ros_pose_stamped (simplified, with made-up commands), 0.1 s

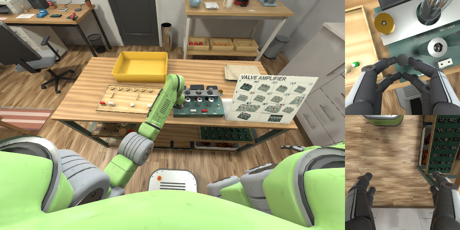R 217 -594 869, 0 0 -100, 100 3 0, 126, tips 18 -74 147, 18 74 147, -18 74 147, -18 -74 147. L 545 -9 867, 25 -7 -96, -30 -95 -1, 21, tips 18 18 147, 18 -19 147, -18 -8 142, -18 7 143. Base. Camera 100 1 1475, 52 2 -86, 4 -100 0
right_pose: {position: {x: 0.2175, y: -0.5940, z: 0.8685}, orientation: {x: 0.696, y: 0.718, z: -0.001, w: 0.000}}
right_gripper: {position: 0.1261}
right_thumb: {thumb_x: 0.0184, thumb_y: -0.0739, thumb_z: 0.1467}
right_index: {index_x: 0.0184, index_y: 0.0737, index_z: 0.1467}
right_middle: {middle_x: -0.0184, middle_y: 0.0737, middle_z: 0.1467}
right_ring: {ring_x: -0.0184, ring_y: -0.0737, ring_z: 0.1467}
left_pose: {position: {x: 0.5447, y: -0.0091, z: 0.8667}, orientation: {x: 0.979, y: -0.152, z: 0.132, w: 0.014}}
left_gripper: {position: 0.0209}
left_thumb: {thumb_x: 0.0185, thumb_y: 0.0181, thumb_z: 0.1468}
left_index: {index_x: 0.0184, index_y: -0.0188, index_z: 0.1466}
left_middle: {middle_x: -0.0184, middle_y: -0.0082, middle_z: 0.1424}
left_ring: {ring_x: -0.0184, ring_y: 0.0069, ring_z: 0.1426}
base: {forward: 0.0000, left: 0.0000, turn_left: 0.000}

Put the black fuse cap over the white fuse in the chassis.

right_pose: {position: {x: 0.2174, y: -0.5943, z: 0.8682}, orientation: {x: 0.696, y: 0.718, z: -0.001, w: 0.001}}
right_index: {index_x: 0.0184, index_y: 0.0736, index_z: 0.1467}
right_middle: {middle_x: -0.0184, middle_y: 0.0736, middle_z: 0.1467}
right_ring: {ring_x: -0.0184, ring_y: -0.0736, ring_z: 0.1467}
left_pose: {position: {x: 0.5456, y: -0.0096, z: 0.8669}, orientation: {x: 0.979, y: -0.152, z: 0.132, w: 0.014}}
left_gripper: {position: 0.0060}
left_thumb: {thumb_x: 0.0185, thumb_y: 0.0094, thumb_z: 0.1440}
left_index: {index_x: 0.0184, index_y: -0.0063, index_z: 0.1423}
left_middle: {middle_x: -0.0184, middle_y: -0.0088, middle_z: 0.1427}
left_ring: {ring_x: -0.0184, ring_y: 0.0069, ring_z: 0.1425}
base: {forward: 0.0000, left: -0.0001, turn_left: 0.000}
